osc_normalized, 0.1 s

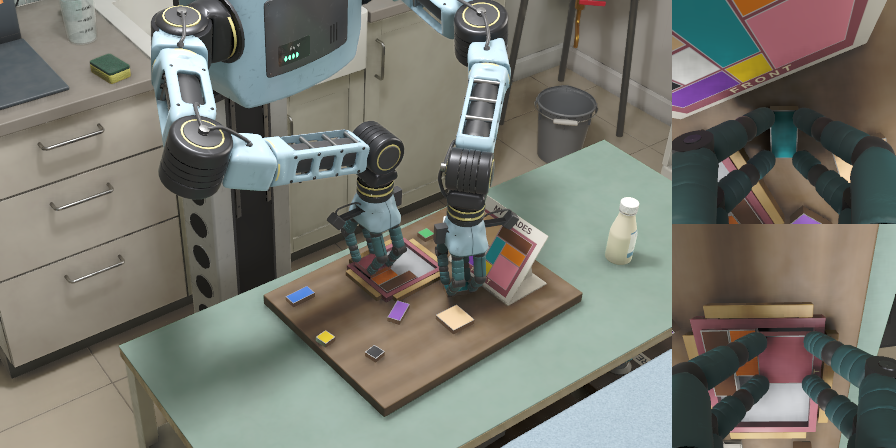R 385 -109 54, 0 0 -100, -99 14 0, 25, tips 19 -20 130, 19 22 131, -19 22 131, -19 -20 130. L 519 -43 43, 1 0 -100, 86 -51 1, 12, tips 19 14 131, 19 -14 131, -19 -14 131, -19 15 131. Base. Camera 1294 -1113 1154, -56 56 -61, 71 71 0

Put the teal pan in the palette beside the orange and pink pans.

[-0.002, -0.006, -0.007, 0.000, 0.000, 0.000, 0.82, 0.000, 0.000, 0.000, 0.000, 0.000, 0.000, 0.000, 0.000, 0.000, 0.000, 0.000, 0.000, 0.000, 0.000, 0.000, 0.000, 0.000, 0.000, 0.77, 0.000, 0.000, 0.000, 0.000, 0.000, 0.000, 0.000, 0.000, 0.000, 0.000, 0.000, 0.000, 0.000, 0.000, 0.000]
